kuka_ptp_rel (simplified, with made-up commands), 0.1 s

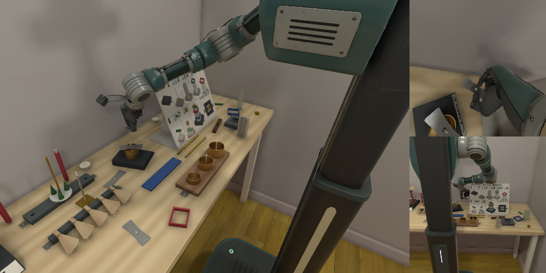R joints 50 19 -87 78 16 -79 101, 566 -37 76, -1 -3 -100, 88 -48 1, 9, tips 18 30 106, 18 63 108, 7 45 64, -10 43 57, -22 41 52. Torso joints 784. Base. Camera 0 478 530, 38 -75 -55, -87 -48 5

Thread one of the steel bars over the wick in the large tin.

PTP_REL {A1 0.15, A2 -0.23, A3 0.66, A4 2.81, A5 0.22, A6 -3.94, A7 1.22}
GRIP(0.0)
